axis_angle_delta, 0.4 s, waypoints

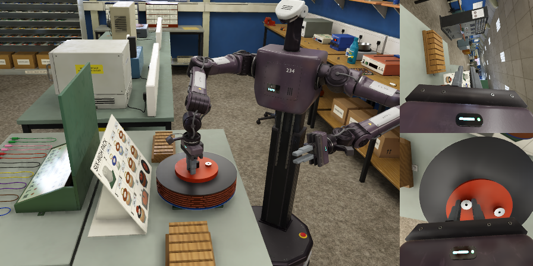R 620 -166 972, 0 0 -100, -55 -84 0, 25. L 596 230 1142, 89 -44 -7, -6 -26 96, 16. Base. Camera 1569 449 1680, -77 -47 -44, -53 85 2

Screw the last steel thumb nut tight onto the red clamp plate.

right position: 0.0 -0.1 -0.1; rotation: 0.00 0.00 1.00 20.3; gripper: 4.0
left position: 0.0 0.0 0.0
base: 0.0 0.0 0.0
